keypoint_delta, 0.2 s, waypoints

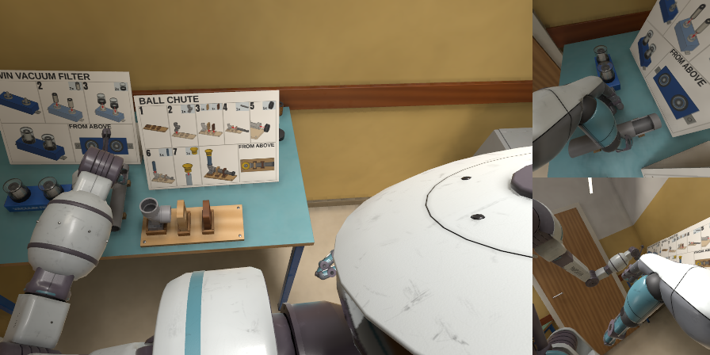R 216 798 255, -72 32 -61, -69 -38 62, 119, tips 21 -14 152, 30 130 154, 6 130 154. L -425 929 623, 20 88 42, 96 -26 10, 63, tips 21 -16 153, 30 -100 155, 6 -100 154. Base. Camera 1803, 4 81 58, 100 -5 0

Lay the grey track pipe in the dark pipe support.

R500500500t500500500i500500500m500500500 L505517510493502501505499502t500496500i500503500m500502500 B500500500
